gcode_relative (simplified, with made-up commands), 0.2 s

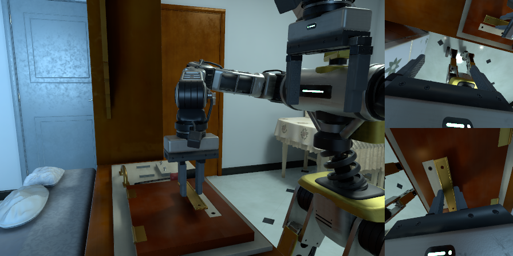R 453 33 61, 0 0 -100, 100 0 0, 25. L 311 234 270, 0 0 -100, 0 -100 0, 110. Base. Camera 619 563 298, -30 -94 -17, -95 30 0

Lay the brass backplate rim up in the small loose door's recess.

T1 G91 G1 X-9.1 Y1.3 Z-1.7 A0.5 B-1.0 C0.0 S0.0
